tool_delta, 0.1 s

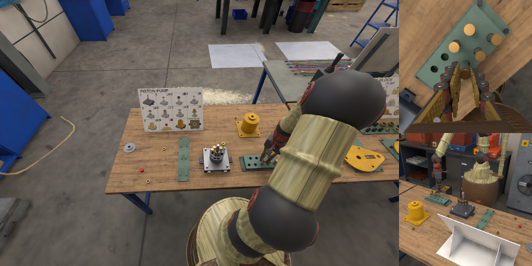R 373 793 428, 0 100 1, 74 1 -68, 17. Base. Camera 1734, 0 79 61, 100 0 0

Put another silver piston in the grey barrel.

R498499470500500500492 B500500500
